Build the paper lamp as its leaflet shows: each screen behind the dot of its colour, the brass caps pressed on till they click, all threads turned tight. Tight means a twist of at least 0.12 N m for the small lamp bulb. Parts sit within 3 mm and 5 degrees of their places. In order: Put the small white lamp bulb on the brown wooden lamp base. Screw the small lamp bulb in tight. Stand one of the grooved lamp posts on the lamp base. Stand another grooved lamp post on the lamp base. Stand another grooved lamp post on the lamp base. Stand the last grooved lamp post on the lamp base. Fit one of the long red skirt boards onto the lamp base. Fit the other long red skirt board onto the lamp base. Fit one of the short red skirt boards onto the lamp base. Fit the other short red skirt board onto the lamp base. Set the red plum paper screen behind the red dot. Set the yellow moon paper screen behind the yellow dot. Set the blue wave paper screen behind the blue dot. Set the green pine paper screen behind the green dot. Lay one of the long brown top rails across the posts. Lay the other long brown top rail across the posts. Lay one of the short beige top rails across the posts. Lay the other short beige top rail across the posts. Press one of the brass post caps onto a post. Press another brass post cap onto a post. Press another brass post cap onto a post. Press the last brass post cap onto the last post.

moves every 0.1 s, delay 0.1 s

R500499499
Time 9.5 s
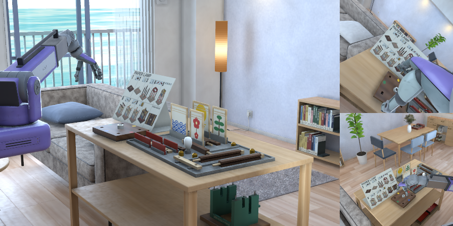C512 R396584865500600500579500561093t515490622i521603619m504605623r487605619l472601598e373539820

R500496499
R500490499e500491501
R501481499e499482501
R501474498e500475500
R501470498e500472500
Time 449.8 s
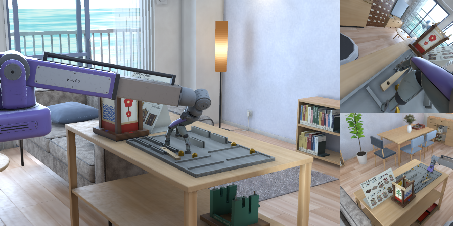C512 R504636744500600500427500568093t515491622i524603619m506604623r491531578l481532571e504581720

R497498503500516500500t500510500i500490503m500490500
R497498503500517500500t500510500i500490502m500490500
R497498503501519500500t500510499i500489501m500489499
R497498504501520500500t500509500i500489501m500489500
R497498503500520499500t500507500i500489500m500489500
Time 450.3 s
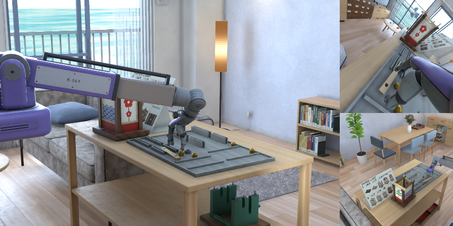C512 R503636746499600500447500585065t515507622i524588623m506586623r491531578l481532571e498580717

R497498503500519499500t500506500i500489500m500489500
R497498503500519500500t500506500i500491500m500489500
R497498504501520500500t500506500i500495500m500494500
R498498504501520499500t500507500i500494500m500496500
R497498504500520499500t500508500
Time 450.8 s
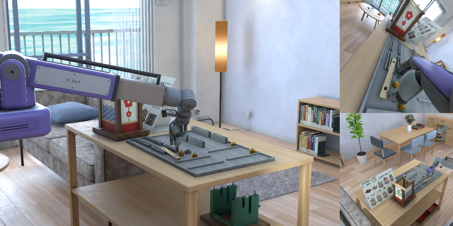C512 R502635748499600500478500598039t515518622i524573623m506570623r491531578l481532571e489579714

R497498504500519500500t500501500m500498500
R497498504500519500500t500503499i500496499m500497499r500500498l501500498
R497498504501519499500t500501500i500499500m500499500r500500501l501500500
R497498504500520499500t500501500r500500501
R497498503500520500500t500505499i500499500m500499500r500500499l501500499
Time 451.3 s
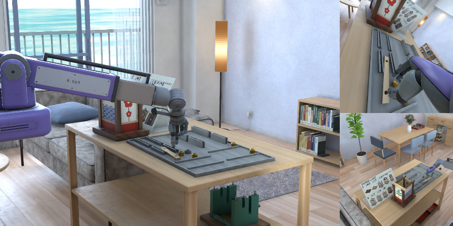C512 R501635750500600500512500599028t515524622i524567623m506567623r491531577l481532570e479579714

R497498503500520500500t499503500i500501500m500501500r500500499l501500500
R497498504500520499500
R497498504500519499500r500500501
R497498504500519499500
R497498504500520500500
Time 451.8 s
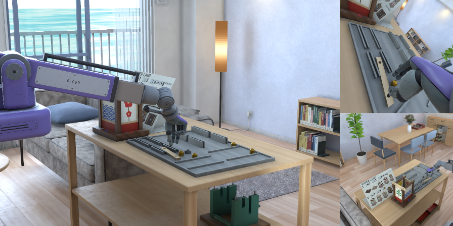C512 R500634752500600500544500590026t515527622i524568623m506568623r491531578l482532570e468578716

R497498504500520500500
R497498504500519500500
R498499503500519499500
R498499504500520499500
R497499504500520499500
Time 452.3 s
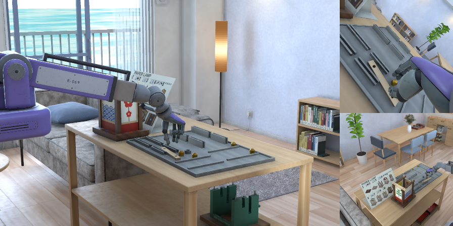C512 R499634754500600500571500570026t515527622i524568623m506568623r491531578l482532570e460577721

R497499504500518500500
R498502503500516500500
R499507502500513500500
R499512501500510500500
R499511501500506500500
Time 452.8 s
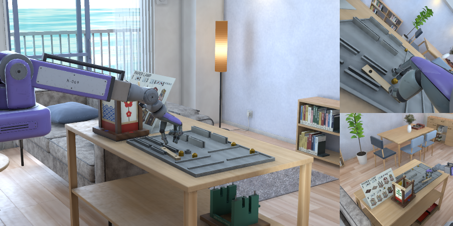C512 R498635756500600500588500547026t515527622i524568623m506568623r491531578l482532570e454578727

R499506500
hold
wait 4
R500500499
hold
hold
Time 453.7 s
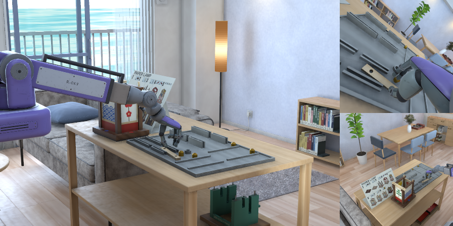C512 R497638757500600500591500542026t515527622i524568623m506568623r491531578l482532570e453581729

hold
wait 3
R501509499
R501518500
R501522500
R500520500
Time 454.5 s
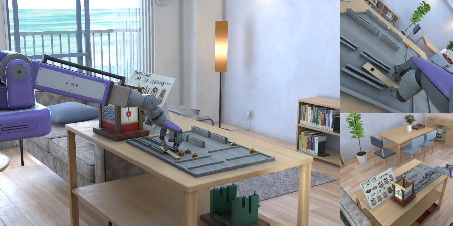C512 R498643757500600500591500542026t515527622i524568623m506568623r491531578l482532570e454584729

R500512499
R499505499
hold
Rt500502500i500498500m500498500
Rt500505500i500495500m500495500
Ri500495500
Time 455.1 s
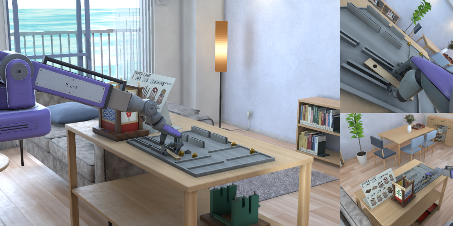C512 R498647757500600500591500542025t515528622i524568623m506568623r491531578l482532570e454588729

Ri500494499m500495500
Rt500502500i500499500m500499500
Rt501505498i499497499m500498499r500500499
Rt501510497i499494499m500496498r500499496l501500497
R500501499500500500500t502513495i499492498m500494497l502499496
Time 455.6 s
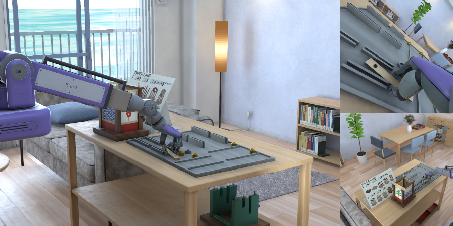C512 R498647757500600500591500542019t515530622i524565623m506564623r491531578l482532570e454588729

Rt501512496r500499496
Rr500499496l502500496
R500500500r500499496l501499496
Rr500499496l501499496
Rr500499496l501499496
Ri499493499r500499496l501500497
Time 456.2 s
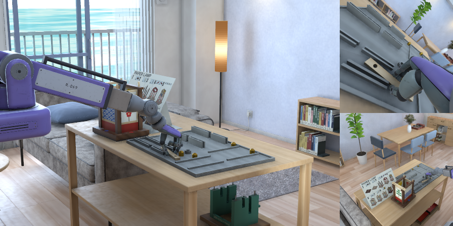C512 R498647757500600500591500542018t515531621i524564623m507563622r492530572l483530563e454588729

R499494500t501510497i499494499m499496499r500499496l501500497
R498484502500499500500t501509498r500499496
R494475506500496500500t501508498i499495499r500500496l500501499
R489471510500493500500t501507498m500497499
R483469517500489500500i500496499
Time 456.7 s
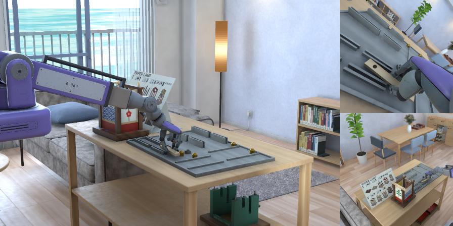C512 R497642758500600500590500544018t515530622i524563623m506563623r492528567l484530558e454584730

R478468523500486500500r500501498
R474467529500483500500t501507498i500497499l501500502
R471466532501481500500m500498499r500501499
R470466533501480501500
R469466533501479501500r499500500l500500502
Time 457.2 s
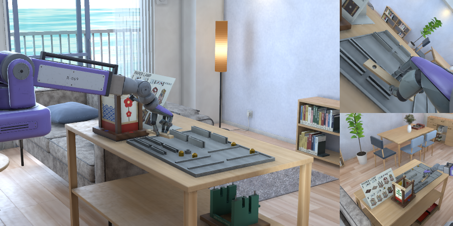C512 R486627770501600499577500564018t515530622i524563623m506563623r492529566l483531558e447571735

R470465533500479501500l500500502
R469465534501479501500
R470465533501480501500l501500502
R469465533501480501500
R469465533500480501500
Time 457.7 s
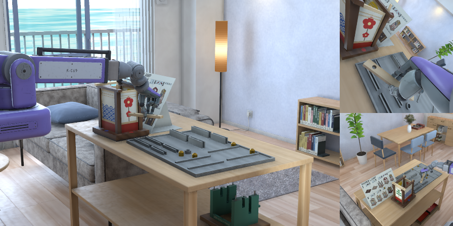C512 R471610786500600499550500586018t514530622i524563623m506563623r492529567l483531559e442557744

R469465534501479501500
R470465534501479501500
R470465534501479501500
R470466534500479500500
R470467533500480500500
